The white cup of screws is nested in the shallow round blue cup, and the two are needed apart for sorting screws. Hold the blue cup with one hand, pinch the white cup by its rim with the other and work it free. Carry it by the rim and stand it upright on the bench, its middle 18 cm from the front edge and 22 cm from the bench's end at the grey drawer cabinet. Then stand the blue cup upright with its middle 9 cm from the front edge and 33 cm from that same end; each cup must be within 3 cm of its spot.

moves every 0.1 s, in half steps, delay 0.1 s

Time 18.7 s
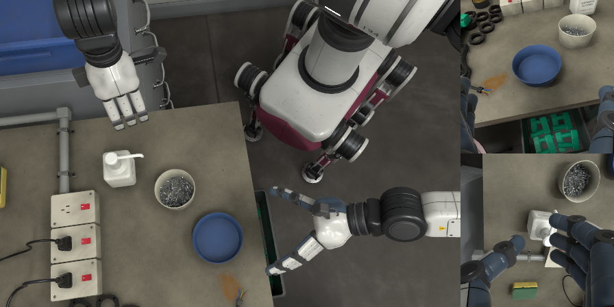C571 R455670330504598482540482410026t500478645i523522647m500521646r477521646e443606419 L528692278413550497506516599126t500580643i523413640m500419644r477423645e652633282

hold
hold
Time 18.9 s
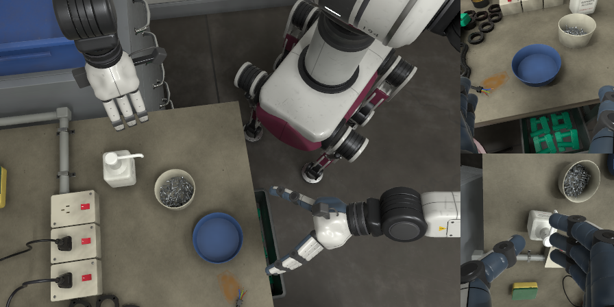C571 R455670330504598482540482410026t500478645i523522647m500521646r477521646e443606419 L528692278414550497506516599126t500580643i523413640m500419644r477423645e652633282

hold
hold
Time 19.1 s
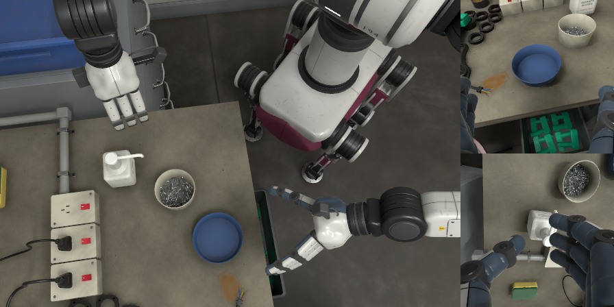C571 R455670330504598482540482410026t500478645i523522647m500521646r477521646e443606419 L528692278414550497506516599126t500580643i523413640m500419644r477423645e652633282

hold
hold
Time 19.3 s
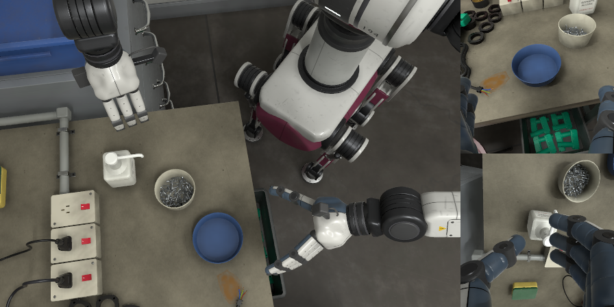C571 R455670330504598482540482410026t500478645i523522647m500521646r477521646e443606419 L528692278414550498506516599126t500580643i523413640m500419644r477423645e652633282

hold
hold
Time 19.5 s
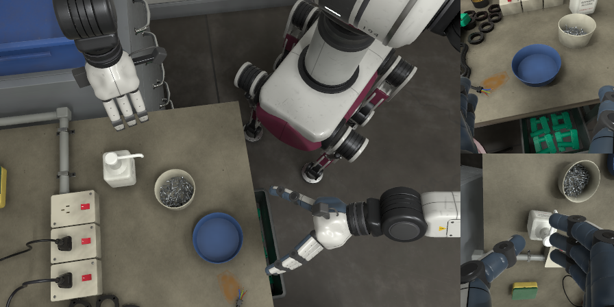C571 R455670330504598482540482410026t500478645i523522647m500521646r477521646e443606419 L528692278414550497506516599126t500580643i523413640m500419644r477423645e652633282

hold
hold
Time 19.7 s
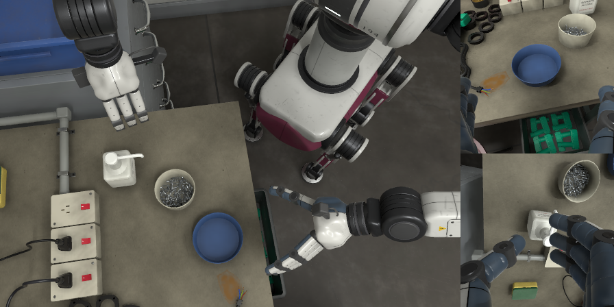C571 R455670330504598482540482410026t500478645i523522647m500521646r477521646e443606419 L528692278414550497506516599126t500580643i523413640m500419644r477423645e652633282

done
